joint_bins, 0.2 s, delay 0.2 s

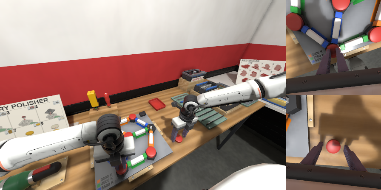R joints -51 111 22 118 -92 57 46, 349 -371 21, 0 0 -100, -7 -100 0, 71. L joints 79 10 -91 106 -101 90 83, 339 -26 64, 0 0 -100, -23 -97 0, 18. Torso joints 398. Base. Head -26 34. Camera 146 -38 546, 75 -36 -56, -43 -90 0

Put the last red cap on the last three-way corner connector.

128 128 128 128 128 128 128 76 128 128 128 128 128 128 128 35 128 128 128 128 128 128
